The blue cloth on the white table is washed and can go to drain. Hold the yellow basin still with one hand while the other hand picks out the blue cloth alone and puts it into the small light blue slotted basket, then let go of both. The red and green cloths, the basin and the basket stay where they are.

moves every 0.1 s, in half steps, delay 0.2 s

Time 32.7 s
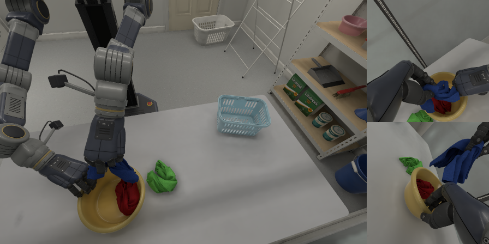C555 R431639285518596477596478482006t515534625i521556626m504554625r488554622l472551609e354604362 L454600288478597488493510599000t513465625i527451625m505448626r490457556l478458551e445590385

hold
L522494517502500499500
L544490532503500497500
L566490543
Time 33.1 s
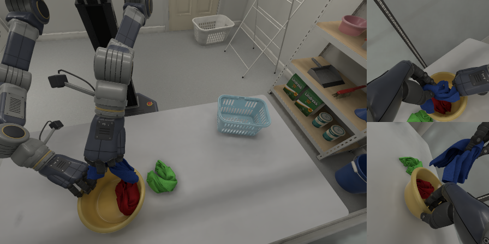C555 R431639285518596477596478482006t515534625i521556626m504554625r488554622l472551609e354604362 L456600289479597489493510599000t513465625i527451625m505448626r490457556l478458551e445590385

L578488554503500497500
L589488558502498495500
L589490558502500495500
L589490558505500496500e537500501
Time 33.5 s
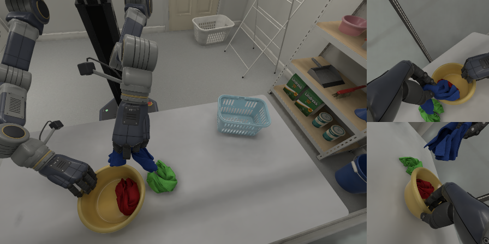C555 R431639285518596477596478482006t515534625i521556626m504554625r488554622l472551609e354604362 L472598299482598490492509599000t513465625i527451625m505448626r490457556l478458551e450594386

L589490560505500496500e539496500
L589490560502500495500
L589492558502500495500
L589492558505500496500
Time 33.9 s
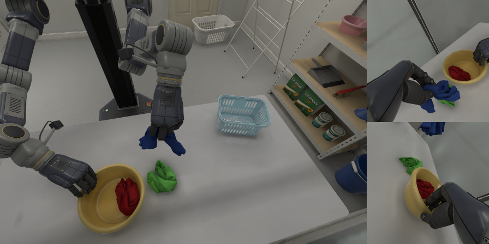C555 R431639285518596477596478482006t515534625i521556626m504554625r488554622l472551609e354604362 L492596312485599491492507599000t513465625i527451625m505448626r490457556l478458551e459595386

L589492560505500496500
L588494561503500497500
L587496559502500495500
L589496558502500495500
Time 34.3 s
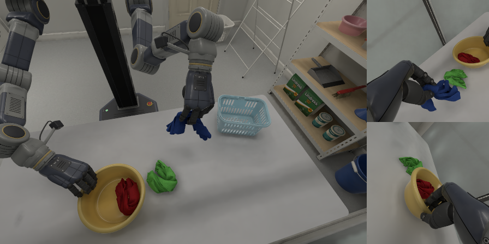C555 R432639285518596477596478482006t515534625i521556626m504554625r488554622l472551609e354604362 L512595325488599494492505600000t513465625i527451625m505448626r490457556l478458551e471594388

L589496558502500495500e555484515
L587498559504500494500e556482517
L587500559e558484523
L587500559502500495500e561482526
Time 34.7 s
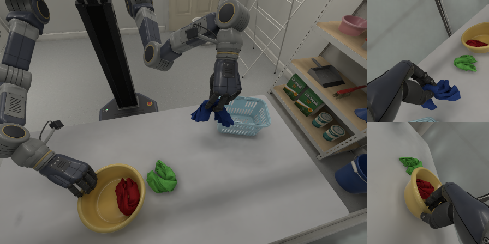C555 R432639285518596477596478482006t515534625i521556626m504554625r488554622l472551609e354603362 L532594337493600496492503600000t513465625i527451625m505448626r490457556l478458551e483591391

L587500559502500495500e556482530
L587506559502498495500
L586508557502498495500
L575510551502500495500
